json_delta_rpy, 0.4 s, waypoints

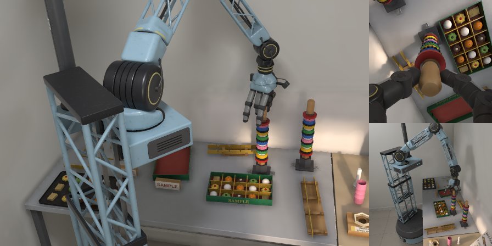R 699 154 1087, 0 0 -100, -94 -34 0, 25, tips 0 -26 176, 30 95 176, 0 23 178, -30 95 176. Base. Camera -409 -1048 2009, 44 74 -51, 84 -54 -6

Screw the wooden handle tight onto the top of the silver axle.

{"arm": {"position": {"x": -0.9, "y": 1.2, "z": 0.3}, "grip": 0.19, "thumb": {"thumb_x": 0.0, "thumb_y": -3.0, "thumb_z": -0.9}, "index": {"index_x": 0.0, "index_y": 0.9, "index_z": -0.4}, "middle": {"middle_x": 0.0, "middle_y": 2.8, "middle_z": -0.5}, "ring": {"ring_x": 0.0, "ring_y": 0.9, "ring_z": -0.5}}}
